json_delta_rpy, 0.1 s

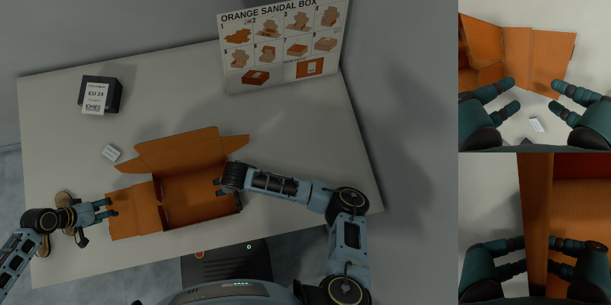R 380 -68 18, 0 0 -100, -10 99 0, 3, tips 19 -8 105, 19 11 105, -19 11 105, -19 -8 105. L 341 334 89, 9 -46 -88, -17 87 -47, 48, tips 19 29 113, 19 -35 119, -19 -29 113, -19 29 113. Base. Camera 251 -38 1118, 22 -3 -98, -13 -99 0

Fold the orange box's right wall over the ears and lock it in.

{"right": {"position": {"x": 0.5, "y": -0.1, "z": -0.2}, "grip": 0.00}, "left": {"position": {"x": -0.3, "y": 4.7, "z": -15.0}, "rotation": {"roll": -2.4, "pitch": -0.4, "yaw": 0.8}, "grip": 0.37}}
